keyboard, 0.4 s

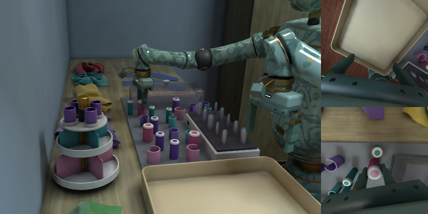R -62 490 1297, 0 100 0, -44 0 90, 37. L 270 338 700, 0 100 -1, -50 1 86, 110. Base. Camera 1331, 1 36 93, 100 -4 0

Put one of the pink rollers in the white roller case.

R> d19 r55 s8 x7
